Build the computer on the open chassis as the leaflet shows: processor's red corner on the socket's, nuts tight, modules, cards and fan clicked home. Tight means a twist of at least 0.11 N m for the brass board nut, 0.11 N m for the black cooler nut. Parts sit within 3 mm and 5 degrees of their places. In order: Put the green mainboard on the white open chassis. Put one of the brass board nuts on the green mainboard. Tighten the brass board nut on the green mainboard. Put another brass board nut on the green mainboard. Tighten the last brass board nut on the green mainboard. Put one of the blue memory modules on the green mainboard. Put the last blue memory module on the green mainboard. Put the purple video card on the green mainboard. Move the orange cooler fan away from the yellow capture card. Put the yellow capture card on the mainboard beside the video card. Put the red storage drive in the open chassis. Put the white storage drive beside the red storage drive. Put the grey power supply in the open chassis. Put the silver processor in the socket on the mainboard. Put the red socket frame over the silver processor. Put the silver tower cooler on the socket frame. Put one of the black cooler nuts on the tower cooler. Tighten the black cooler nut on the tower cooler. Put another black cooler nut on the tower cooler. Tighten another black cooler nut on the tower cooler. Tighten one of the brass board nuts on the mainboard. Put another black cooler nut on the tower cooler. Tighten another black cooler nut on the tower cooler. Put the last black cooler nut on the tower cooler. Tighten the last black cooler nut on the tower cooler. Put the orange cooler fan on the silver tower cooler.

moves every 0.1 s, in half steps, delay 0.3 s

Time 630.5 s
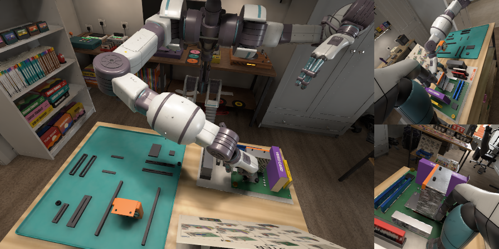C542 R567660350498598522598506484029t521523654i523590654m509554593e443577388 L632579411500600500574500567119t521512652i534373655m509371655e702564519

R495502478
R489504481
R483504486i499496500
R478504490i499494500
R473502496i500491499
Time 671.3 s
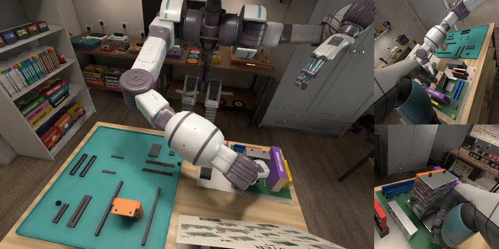C542 R575662344500597522596494529001t520542653i524573654m509554584e463589385 L632579410500600500574500567119t521512652i534373655m509371655e702564519

R501500502m500502498
R501500502500502500500
R498500501500508500500
R498500501500514500500
R498500501499518498500
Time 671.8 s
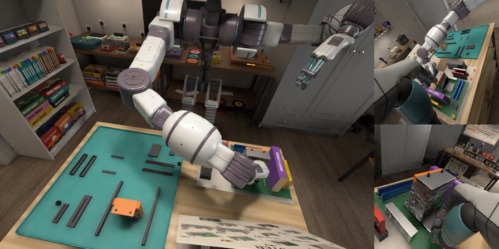C542 R575662344501597523597493524001t521542653i524573654m509555579e461589386 L632579410500600500574500567119t521512652i534373655m509371655e702564519

R500500500499518498500e476490502
hold
R501500502
hold
hold
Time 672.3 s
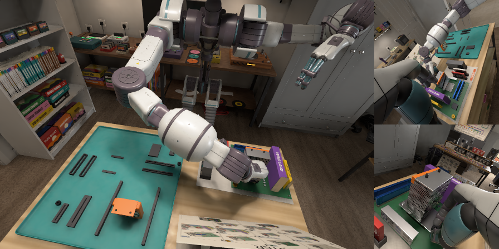C542 R575662344504597522599493512002t521543653i524573654m509556578e456588386 L632579410500600500574500567119t521512652i534373655m509371655e702564519

R500500500500508500500
R500500500500516500500
R500500500500518500500
R500500500500516500500
R501500502500510500500
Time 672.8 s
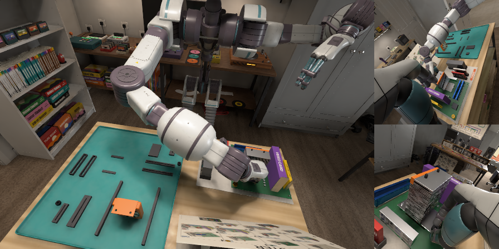C542 R575662344505597522599493509002t521543653i524573654m509556578e455587386 L632579410500600500574500567119t521512652i534373655m509371655e702564519

hold
hold
R500500500500508500500
R500500500500516500500
R500500500499518498500
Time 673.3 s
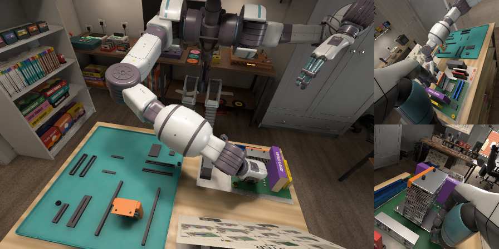C542 R575662344507597521600494498002t522543653i524573654m509556578e452586387 L632579410500600500574500567119t521512652i534373655m509371655e702564519

R500500500499516498500e483482501
R500500500500510500500
hold
hold
hold
